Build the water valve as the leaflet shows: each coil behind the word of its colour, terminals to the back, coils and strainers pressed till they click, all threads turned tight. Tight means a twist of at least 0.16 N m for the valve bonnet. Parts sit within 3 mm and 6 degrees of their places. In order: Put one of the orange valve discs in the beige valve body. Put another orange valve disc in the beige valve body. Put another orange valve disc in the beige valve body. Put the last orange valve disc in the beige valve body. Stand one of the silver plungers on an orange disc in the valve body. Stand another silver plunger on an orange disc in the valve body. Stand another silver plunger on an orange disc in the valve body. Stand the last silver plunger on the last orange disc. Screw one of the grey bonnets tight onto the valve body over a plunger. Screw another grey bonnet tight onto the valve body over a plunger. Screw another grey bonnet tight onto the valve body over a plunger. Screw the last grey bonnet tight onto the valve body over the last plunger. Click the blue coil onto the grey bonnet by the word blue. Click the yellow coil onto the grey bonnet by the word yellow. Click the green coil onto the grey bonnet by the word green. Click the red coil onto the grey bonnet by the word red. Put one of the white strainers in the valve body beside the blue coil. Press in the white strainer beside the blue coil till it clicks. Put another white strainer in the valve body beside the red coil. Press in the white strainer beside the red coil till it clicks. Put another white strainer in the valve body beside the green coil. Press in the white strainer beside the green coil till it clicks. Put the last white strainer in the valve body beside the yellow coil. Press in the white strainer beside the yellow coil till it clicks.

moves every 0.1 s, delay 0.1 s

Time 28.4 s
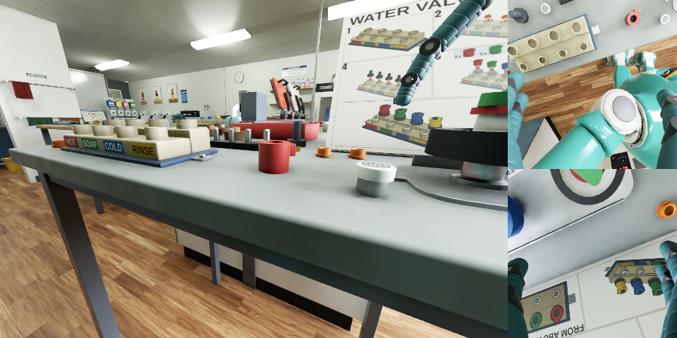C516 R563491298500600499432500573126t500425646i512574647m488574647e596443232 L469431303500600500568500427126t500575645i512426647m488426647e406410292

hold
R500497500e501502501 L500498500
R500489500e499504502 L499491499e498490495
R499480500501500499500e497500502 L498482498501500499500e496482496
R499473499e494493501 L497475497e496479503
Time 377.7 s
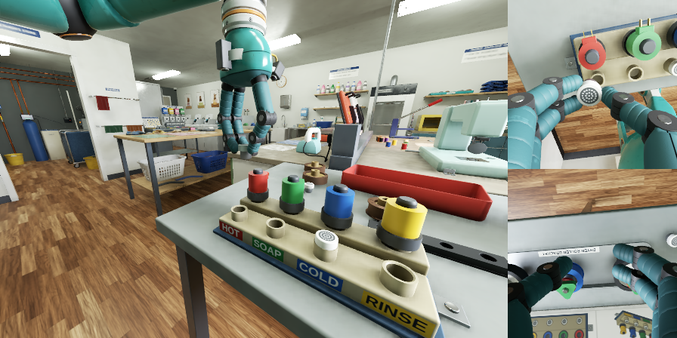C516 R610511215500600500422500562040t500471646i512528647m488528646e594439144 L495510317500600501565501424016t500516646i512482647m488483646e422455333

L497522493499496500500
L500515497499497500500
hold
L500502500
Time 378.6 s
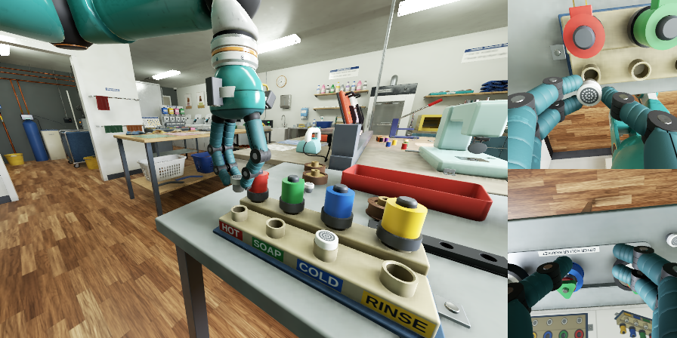C516 R610510215500600500422500562040t500471646i512528647m488528646e594439144 L493521312500600500570500429016t500516646i512482647m488483646e421459333

L500514499
L500511500
L500508500
L500506500
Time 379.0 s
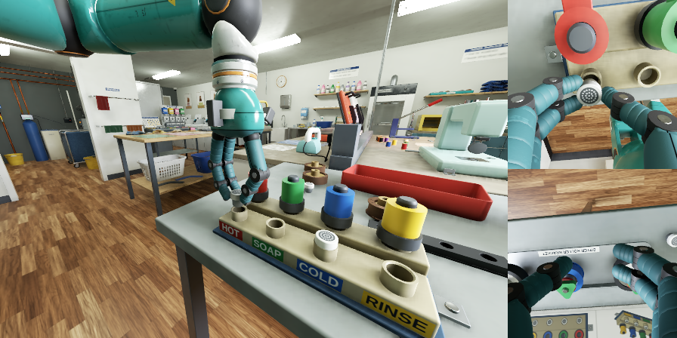C516 R610511215500600500422500562040t500471646i512528647m488528646e594439144 L493527312500600500570500429016t500516646i512482647m488483646e422462334

L500505500
L500505500e501498500
L500505500
L500505500
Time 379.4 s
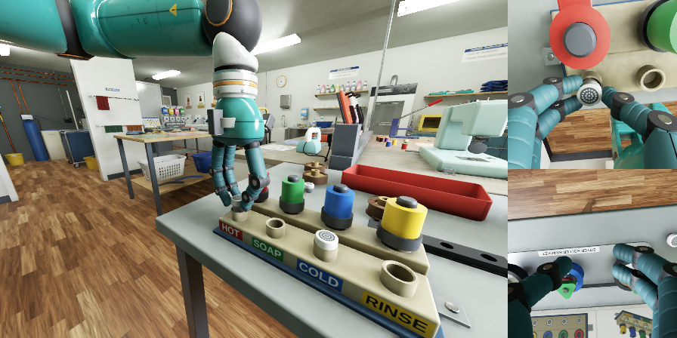C516 R610510215500600500422500562040t500471646i512528647m488528646e594439144 L493529312500600500570500429016t500516646i512482647m488483646e422462334

L500504500
hold
L500501500
hold
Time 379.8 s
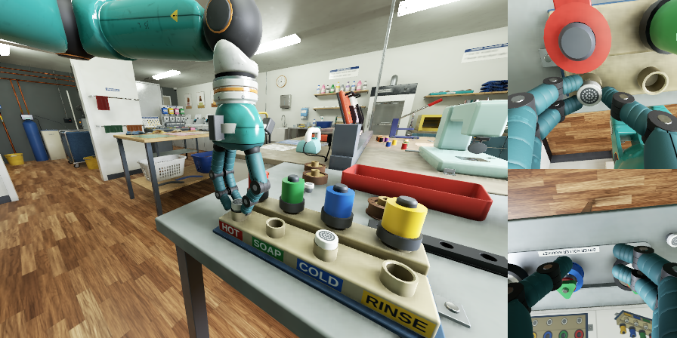C516 R610510215500600500422500562040t500471646i512528647m488528646e594439144 L494531312500600500570500429016t500516646i512482647m488483646e422462334

hold
Lt500494498i500506498
Lt500498499i500502499m500501499
Lt500501500i500499500m500499500
Lt500502500i500498500m500498500
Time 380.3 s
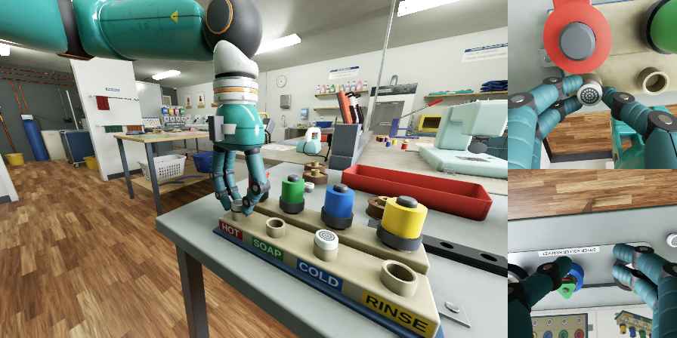C516 R610510215500600500422500562040t500471646i512528647m488528646e594439144 L494531312500600500570500429017t500517646i512482647m488483646e422462334

Lt500503500i500496500m500496500
Lt500503500i500496500m500496500
Li500498500
Lt500502500m500499500
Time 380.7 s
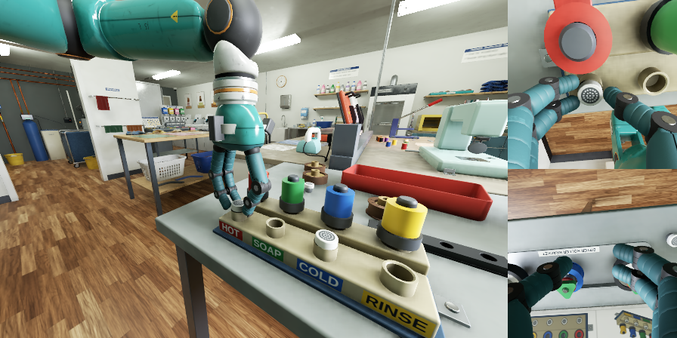C516 R610510215500600500422500562040t500471646i512528647m488528646e594439144 L493531312500600500570500429024t500520646i512478647m488479646e422462334

L500499500i500501500
L500494500
L500489500
L500489499
L501492499
